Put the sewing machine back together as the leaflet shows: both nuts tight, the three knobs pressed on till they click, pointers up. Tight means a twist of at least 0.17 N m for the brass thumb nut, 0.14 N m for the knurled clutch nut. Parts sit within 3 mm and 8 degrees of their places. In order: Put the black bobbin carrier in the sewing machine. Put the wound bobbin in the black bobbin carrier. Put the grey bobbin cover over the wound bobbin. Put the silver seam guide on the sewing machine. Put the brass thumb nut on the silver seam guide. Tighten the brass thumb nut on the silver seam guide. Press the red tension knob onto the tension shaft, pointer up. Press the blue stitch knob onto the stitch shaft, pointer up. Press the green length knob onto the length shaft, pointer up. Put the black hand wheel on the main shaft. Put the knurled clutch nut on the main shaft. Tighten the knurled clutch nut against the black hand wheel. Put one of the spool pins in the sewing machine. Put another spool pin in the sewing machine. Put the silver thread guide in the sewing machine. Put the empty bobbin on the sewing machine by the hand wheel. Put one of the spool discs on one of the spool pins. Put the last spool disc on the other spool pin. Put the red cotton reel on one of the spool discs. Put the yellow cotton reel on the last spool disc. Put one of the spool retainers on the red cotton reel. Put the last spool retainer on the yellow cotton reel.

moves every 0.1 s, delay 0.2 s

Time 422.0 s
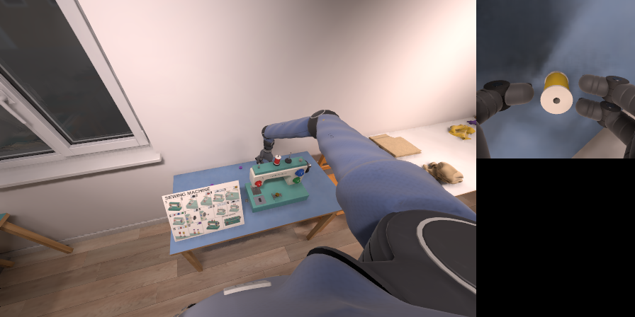C546 R555743466500600500430500572048t500464659i515534660m485535660e585589383 E480545

Rt500504500i500496500m500496500
Ri500495500m500495500
R500498499i500495500m500495500
Rt500506500i500495500m500495500
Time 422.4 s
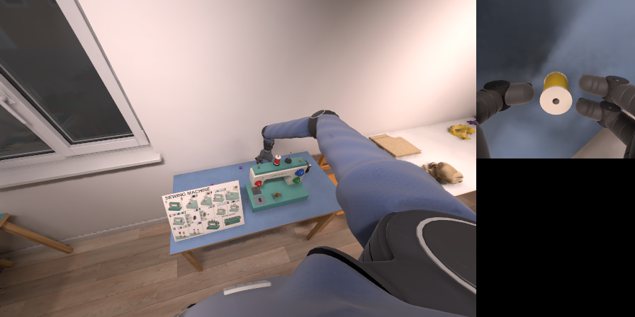C546 R555744466500600500430500572045t500466659i515533660m485533660e585590383 E480545

Ri500495500m500495500
R499497499i500495500m500495500
Rt500503500i500495500m500495500
Ri500495500m500495500
